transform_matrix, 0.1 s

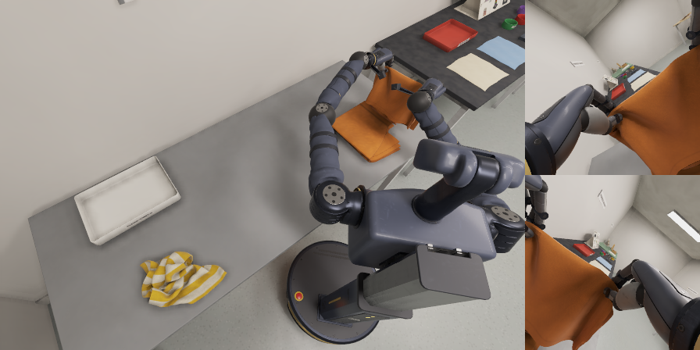R 665 -153 1064, 47 -31 -83, 69 -46 57, 0, tips 23 46 121, 18 62 127, 5 55 125, -12 50 121, -27 52 109. L 806 -5 1065, 38 -41 -83, -57 60 -56, 0, tips 24 -43 123, 21 -60 127, 4 -53 126, -13 -47 122, -27 -49 109. Base. Camera -283 362 1817, 51 9 -86, 17 -98 0
right matrix: 0.552 0.686 0.475 0.665 0.834 -0.459 -0.306 -0.153 0.008 0.565 -0.825 1.064; gripper: 0.000; thumb: 0.023 0.046 0.121; index: 0.018 0.062 0.127; middle: 0.005 0.055 0.125; ring: -0.012 0.050 0.121; little: -0.027 0.052 0.109
left matrix: -0.727 -0.569 0.385 0.806 -0.687 0.603 -0.406 -0.005 -0.001 -0.559 -0.829 1.065; gripper: 0.000; thumb: 0.024 -0.043 0.123; index: 0.021 -0.060 0.127; middle: 0.004 -0.053 0.126; ring: -0.013 -0.047 0.122; little: -0.027 -0.049 0.109
base: 0.000 0.000 0.000

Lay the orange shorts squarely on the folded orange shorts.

right matrix: 0.554 0.685 0.474 0.660 0.833 -0.461 -0.307 -0.145 0.008 0.565 -0.825 1.050; thumb: 0.020 0.073 0.105; index: 0.020 0.034 0.115; middle: 0.005 0.045 0.120; ring: -0.012 0.051 0.121
left matrix: -0.727 -0.565 0.391 0.800 -0.687 0.602 -0.408 0.004 -0.005 -0.565 -0.825 1.050; thumb: 0.021 -0.075 0.104; index: 0.019 -0.032 0.115; middle: 0.005 -0.042 0.120
